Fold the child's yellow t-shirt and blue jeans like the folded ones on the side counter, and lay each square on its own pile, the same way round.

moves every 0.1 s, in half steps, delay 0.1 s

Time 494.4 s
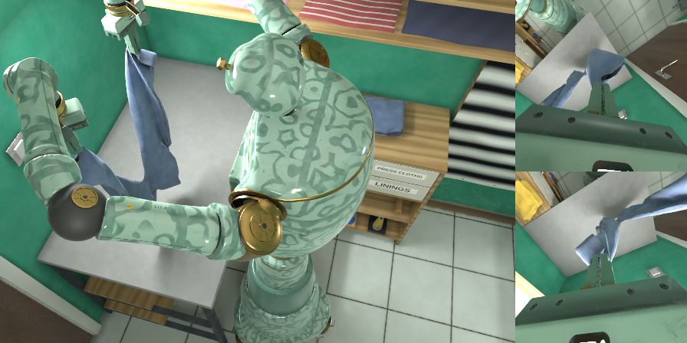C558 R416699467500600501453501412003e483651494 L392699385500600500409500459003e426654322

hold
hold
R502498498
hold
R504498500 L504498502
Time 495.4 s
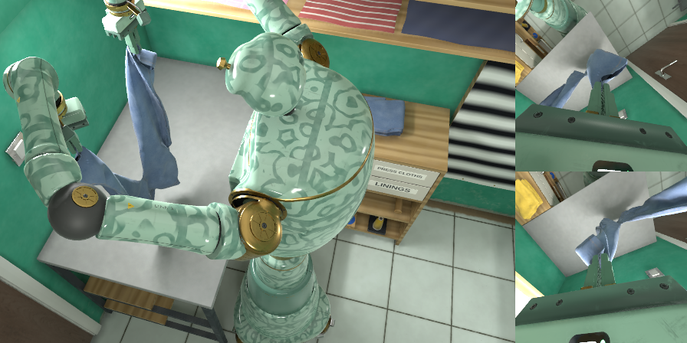C558 R416699467500600501453501412003e483651494 L392699385500600500409500459003e426654322

hold
hold
hold
hold
hold
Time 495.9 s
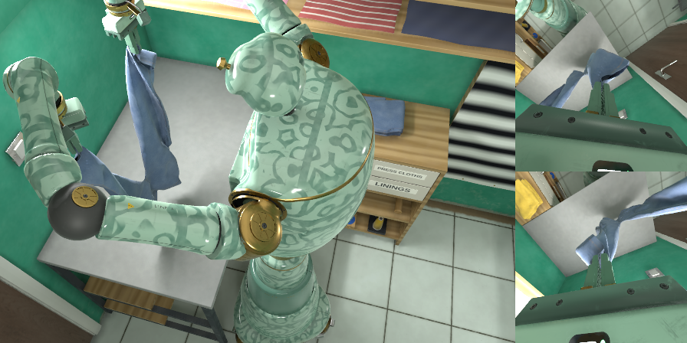C558 R416699467500600501453501412003e483651494 L392699385500600500409500459003e426654322

hold
hold
hold
hold
hold
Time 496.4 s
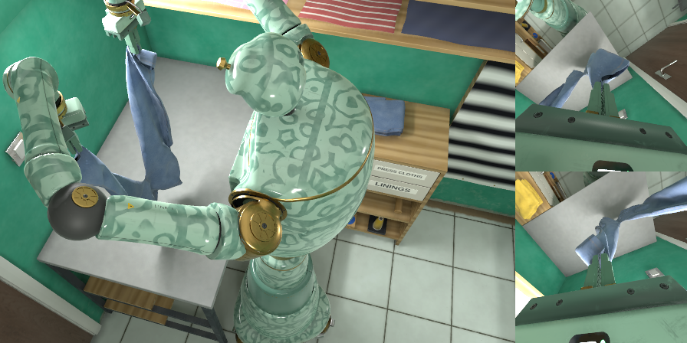C558 R416699467500600501453501412003e483651494 L392699385500600500409500459003e426654322

hold
hold
hold
R526502493500502502500 L526502491
R551508486500504502500 L551508484
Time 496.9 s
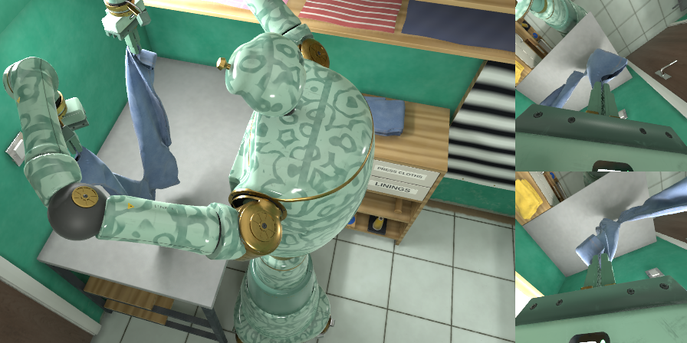C558 R417699467500600501453501412003e484651495 L393699385500600500409500459003e426654320

R561508483500504500500 L563508481
R563508481500504500500 L563508481
R559508481500506500500 L559510481
R557510483 L557512483
R557510485498504498500 L557512483
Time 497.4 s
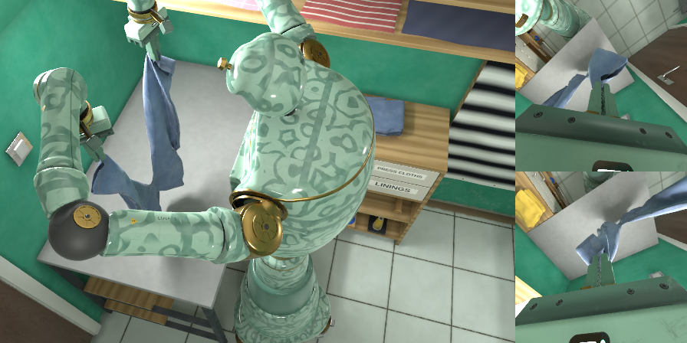C558 R432702462499600501449500414003e493653503 L409702380499600500409499459003e430652310

R555512485498504500500 L555510485
R532514491500504502500 L533514489502500500500
R508518498 L508518496502500502500
R492522500502500502500 L494522502502500504500
R488522501502500504500 L488522503
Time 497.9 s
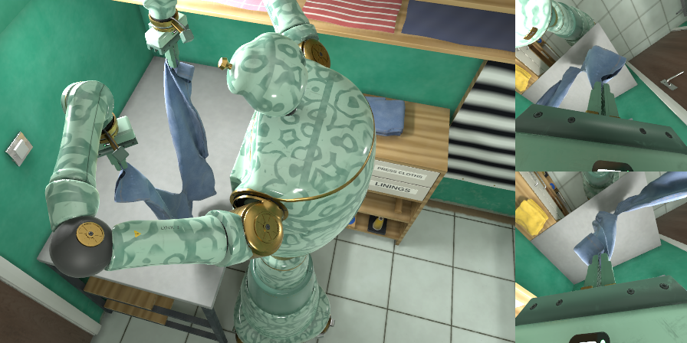C558 R441707460498600500447499415003e496655506 L417707378498600501409499459003e430654306

R490520504502500506500 L490522502502500504500
R492522504502500506500 L492522504502498506500
R474530509502500508500 L476530507502498508500
R451538514502500510500 L453538514504500510500
R437544517503500512500 L439544517503500512500
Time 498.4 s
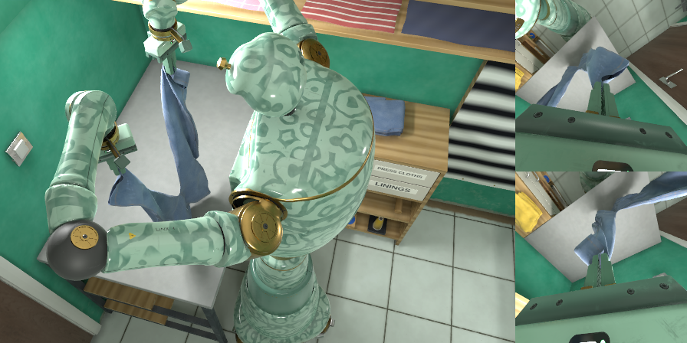C558 R435715461493600502447498415003e493659507 L412715379493600502409495459003e427659307

R435544517503500512500 L437544519503500512500
R443538515503500512500 L443540517504500510500
R451532514504500510500 L451534514504500510500
R455532512502498510500 L453532514504500510500
R453532512502498510500 L453532514504500510500
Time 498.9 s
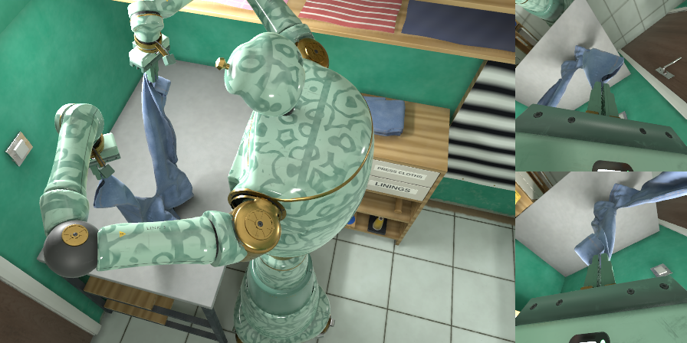C558 R419726466484599505447496415003e486665506 L396726384484599505410488459003e422667312

R449532514504500510500 L451532514504500508500
R449532516504500508500 L449532514504500508500
R451532514502500508500 L449532516504500510500
R451532514502500510500 L451532514504500510500
R453536516502500510500 L453536512502500510500
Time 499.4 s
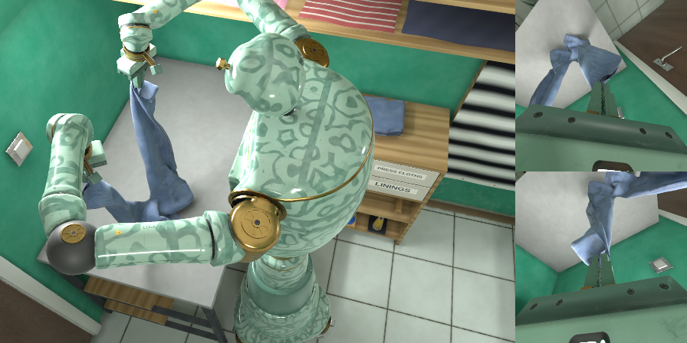C558 R406735469477597507448494415003e479671503 L382735388477597507411482458003e418676316

R453540518502500510500 L451540512502500510500
R453542518504500510500 L449542510504500510500
R453544520504500510500 L449544510504500508500
R453544518502500508500 L449544510504500508500
R453542518502500508500 L449542510504500510500
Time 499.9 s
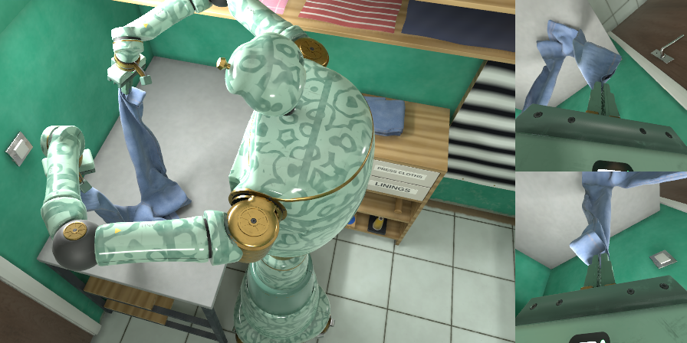C558 R393747475469595509449491415003e473680500 L369747390470595509412477458003e415685322

R453542520502500510500 L449542510504500510500
R455542520504500510500 L454542508504500510500e495530524
R461544516504500510500 L458546506504500510500e497528520
R467548515502500510500 L464548504504500510500
R469550513502500510500 L468548505504500510500
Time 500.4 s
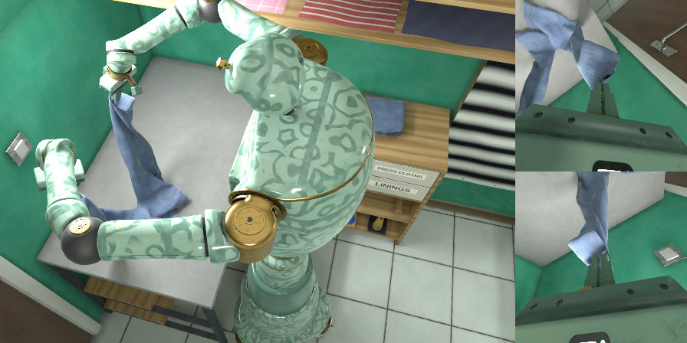C558 R381760480462592511449489414003e467691496 L356760392463592511414471458003e414695327

R469548515504500510500 L466548506504500510500
R469548515504500510500 L466550506504500510500
R469548515504500510500 L466550504504500510500
R469550515504500510500 L468548505504500510500
R473546515502500510500 L470544505504500510500
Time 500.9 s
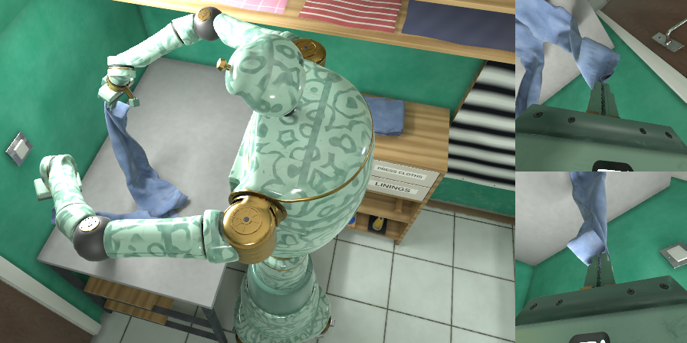C558 R372774484455588513450488414003e463702490 L346774393456589513417465457003e415706334

R484526507 L482526503
hold
hold
L502498498500498502500
R502498500
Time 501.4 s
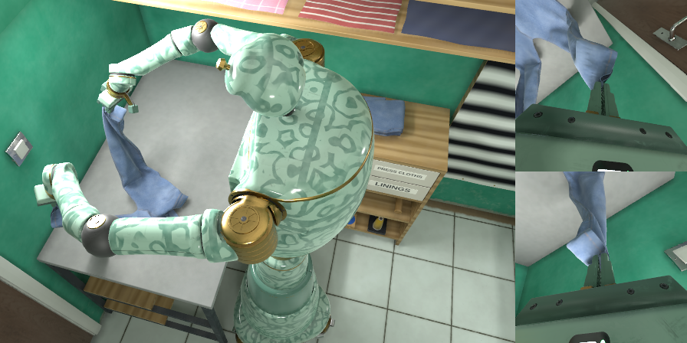C558 R369779485452587513451486414003e462705488 L343779394452587514418462456003e416708336

hold
R500500500500500502500
hold
hold
hold
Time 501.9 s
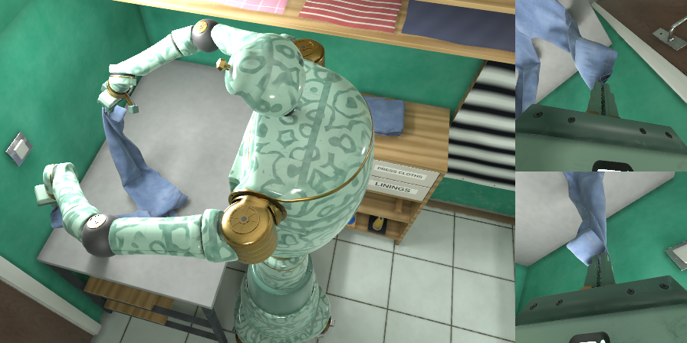C558 R369779485451586513451486414003e462706489 L343779394452587514419462456003e416708336

hold
hold
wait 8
R502504498 L502504500
R502512500e498508496 L500512500e502526496
R502524500e498520498 L500524500e504546494
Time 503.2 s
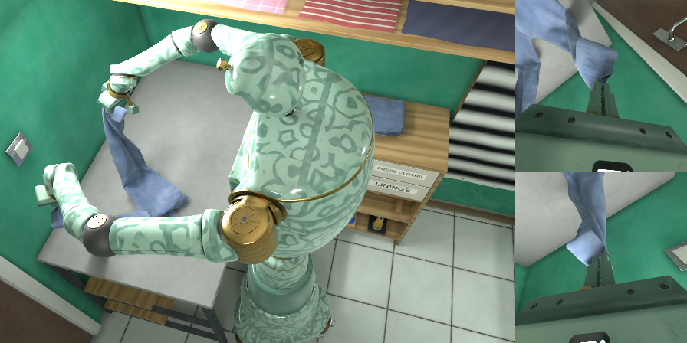C558 R369781485451586513451486414003e462706488 L343781394452587514419462456003e416711336

R500532500e498532500 L500534498e502554492
R500540500e498540500 L500540500e502558494
R502548500e498546498 L500548500e504564498
R502548500e498546498 L500546500e504558500
R502542500e498542500 L502542500e502552498
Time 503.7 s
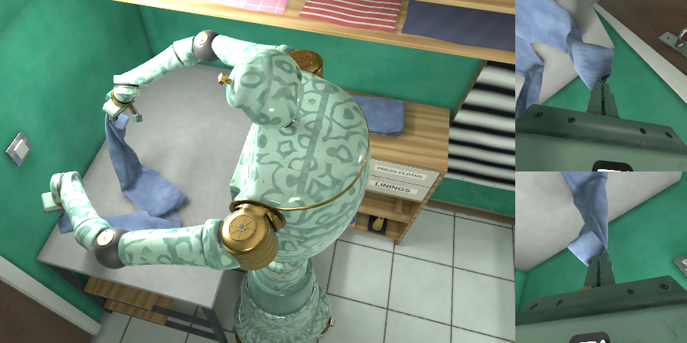C558 R369793485451586513451486414003e462717488 L343793394452587514419462456003e417727335

R502538500e498538502 L502538500e500548496
R502538500e498538502 L502538500e500550496
R500536500e498538502 L500536500e500548496
R500538500500500500500e498540502 L500538500e500548496
R502540498e498542502 L502542500e500550496
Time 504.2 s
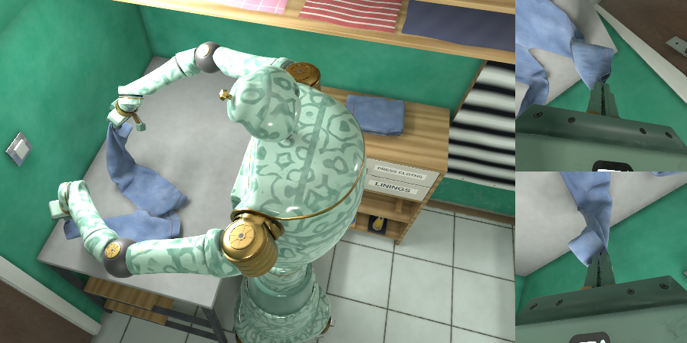C558 R369804485452586514451486414003e461728488 L343804394452587514419462456003e417740335

R502538498e500540504 L502540500e500550496
R502538500e498540504 L500538500e500550496
R502542500e498542504 L500542498e500552498
R500540500e498540504 L500540500e498548496
R500538498e498538504 L500538500e498548496
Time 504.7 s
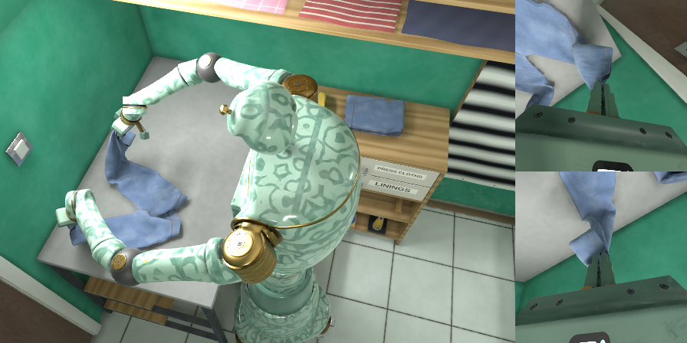C558 R369816485452586514451486414003e461739490 L343816394452587514419462456003e417754334

R502540498e498540504 L502538500e498550496
R502538500e498538506 L502540500e498550496
R500538500e498538506 L500540498e498550496
R500538500e498538506 L500538498e498550494
R502538500e498538508 L500536500e498550494
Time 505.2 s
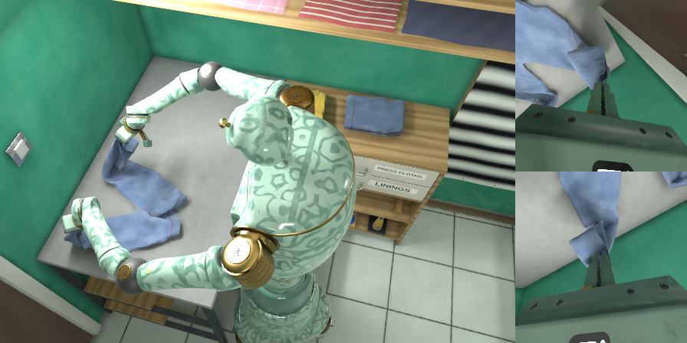C558 R369827485451586514451486414003e460749491 L343827394452587514419462456003e417768333

R502540500e498540508 L502540500e498554496
R502538500e498538508 L502538500e498556496
R500532500e498534510 L502532500e498554494
R500522500e498528510 L500522500e496546494
R502514498e500518508 L500514500e500534498
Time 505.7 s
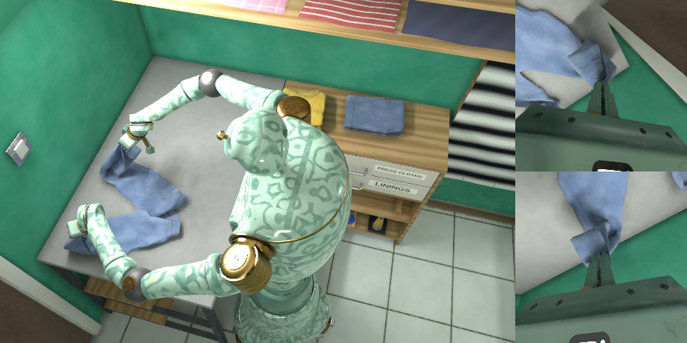C558 R369836485452586513451486414003e460759494 L343836394452587514419462456003e416782332

R502502500 Le504518500
hold
hold
L502500500
hold
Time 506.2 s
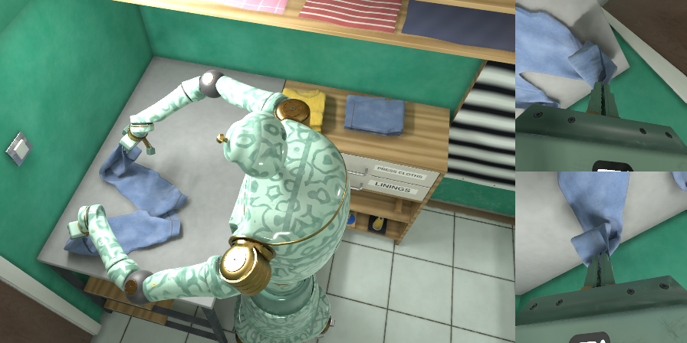C558 R369837485452586514451486414003e460760494 L343837394452587514419462456003e416784332

hold
hold
hold
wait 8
R503518516500502504500 L498516500502502504500
R505536532500504506500 L494534498502502506500
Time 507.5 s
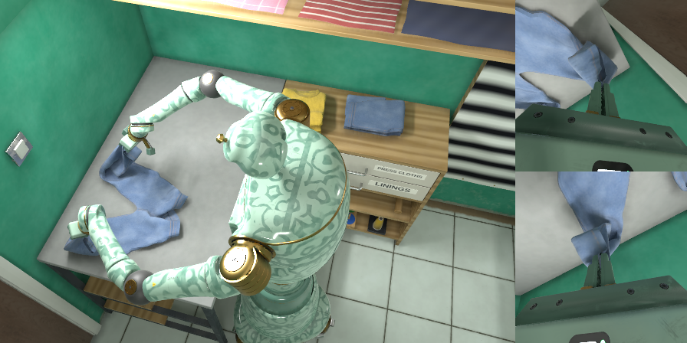C558 R369837485451586514451486414003e460761494 L343837394452586514419462456003e417785332

R504544540500506508500 L494542498502500508500
R504542542500506510500 L494542500502500508500
R506542540500506510500 L494542500504500508500
R506542538500504508500 L496542498504500508500
R509546532500502508500 L500546494502500508500
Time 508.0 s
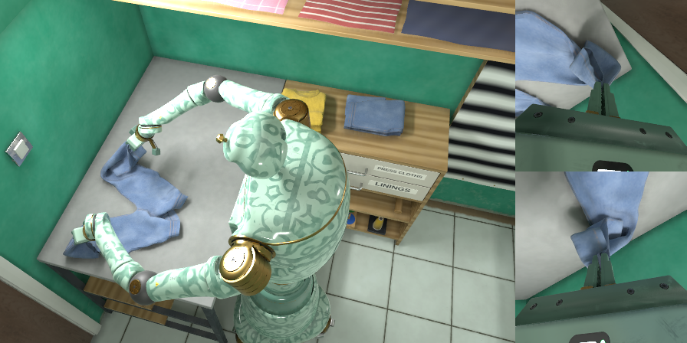C558 R370849496446583516448482417003e463770496 L341849394446583516421457456003e419790333

R515550527502502508500 L504550492502500508500
R517552525502502508500 L508552492502500508500
R517548523502500506500 L510548492502500506500
R511530515 L506530494
R504510506500500502500
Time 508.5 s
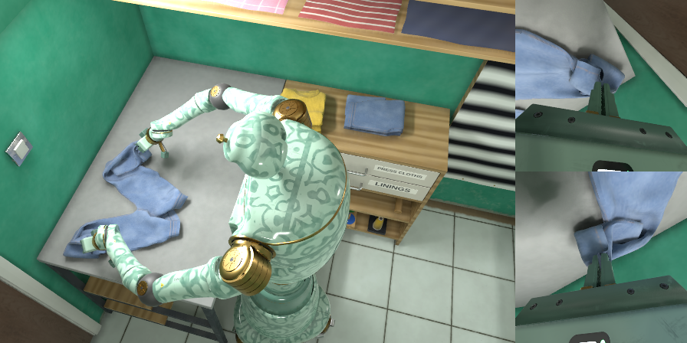C558 R374862503441579517448479417003e466778496 L342862392441579517424453455003e423796333

hold
hold
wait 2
L498500500
R498498500
hold
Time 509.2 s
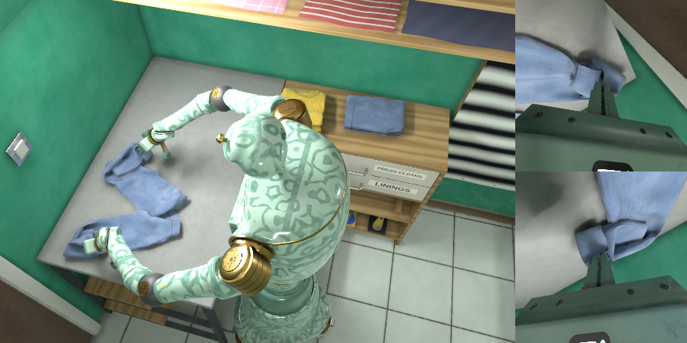C558 R374863504441579517448479417003e466779495 L342863392441579517424453455003e423796334

L500498500
hold
hold
R502500498500500500510 L502498500500500502510
R502500498500500500524 L502498500500500502524
R502498500
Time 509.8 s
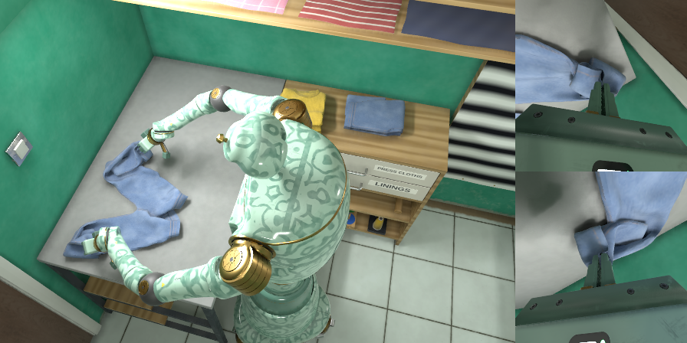C558 R374863503441579517448479417020e466779495 L342862392441579517424453455020e423796334

R502498500500500500513 L502500498500498500513
R502498498
R504492498 L504494498500500498500
R510470492498500492500 L512470497498500492500
R521446485497500486500 L522446493495500486500
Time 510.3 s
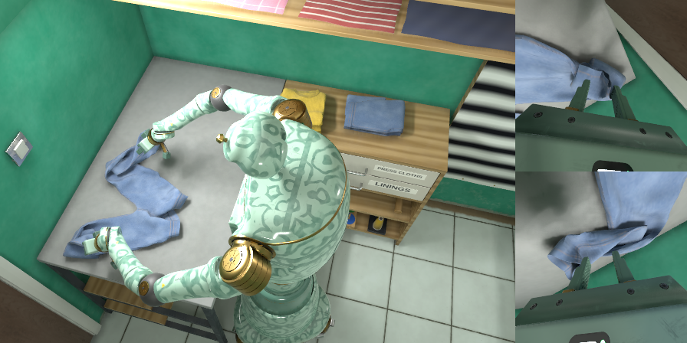C558 R375862503442579517448479417040e467776497 L343862391442579517424454455040e422795332

R527432479495500482500 L528434491495500484500
R529434477495500482500 L532434491495500482500e483470471
R538446462493502484500 L548446494497494482500e487476473
R551458444493504484503 L564458497499488482503
R557462439493506482500 L574462497499486482500
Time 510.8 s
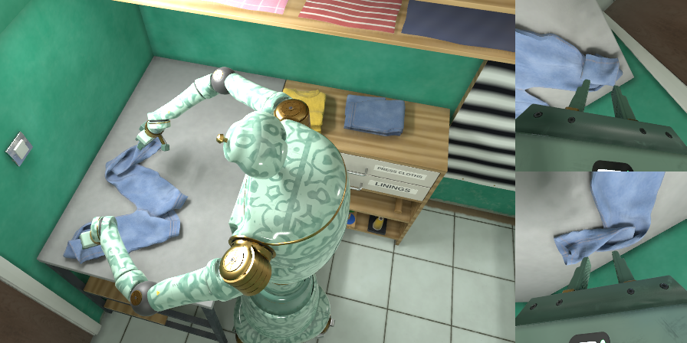C558 R383846495454588513444483419040e469761504 L353846390454588512419464454042e420790324

R559462439493508482504 L574464497499486480500
R559464437493508484500 L574464497501486480500
R557464437493506484500 L574464499501486482504
R557462437493506484500 L576462500499484482500
R559462437493508484503 L576462498499484480500
